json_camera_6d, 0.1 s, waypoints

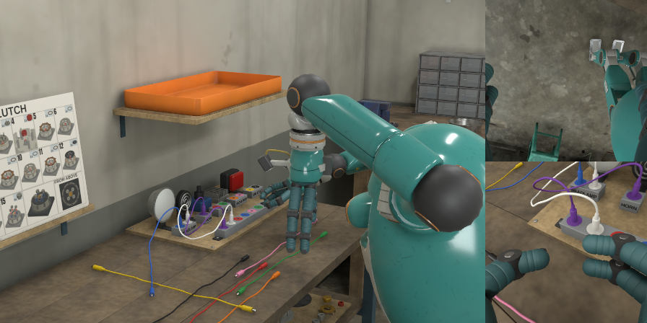R 58 122 1988, -89 46 0, -10 -20 98, 27, tips 0 -23 130, 12 21 131, -12 22 131. L 109 117 1193, 0 96 26, 25 -26 93, 126, tips 0 75 145, 12 -74 147, -12 -74 147. Base. Camera 752, 0 -96 -26
{"right": {"position": [0.058, 0.122, 1.988], "rotation": [-0.454, -0.864, -0.219, -0.098, -0.196, 0.976], "gripper": 0.027, "thumb": [0.000, -0.023, 0.130], "index": [0.012, 0.021, 0.131], "middle": [-0.012, 0.022, 0.131]}, "left": {"position": [0.109, 0.117, 1.193], "rotation": [-0.968, -0.067, 0.241, 0.250, -0.255, 0.934], "gripper": 0.126, "thumb": [0.000, 0.075, 0.145], "index": [0.012, -0.074, 0.147], "middle": [-0.012, -0.074, 0.147]}, "base": [0.000, 0.000, 0.000]}

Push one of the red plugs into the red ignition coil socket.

{"right": {"position": [0.058, 0.138, 1.945], "rotation": [-0.630, -0.727, -0.272, -0.172, -0.212, 0.962], "gripper": 0.027, "thumb": [0.000, -0.023, 0.130], "index": [0.012, 0.022, 0.131], "middle": [-0.012, 0.021, 0.131]}, "left": {"position": [0.108, 0.117, 1.194], "rotation": [-0.969, -0.065, 0.240, 0.249, -0.255, 0.934], "gripper": 0.126, "thumb": [0.000, 0.075, 0.145], "index": [0.012, -0.074, 0.147], "middle": [-0.012, -0.074, 0.147]}, "base": [0.000, 0.000, 0.000]}
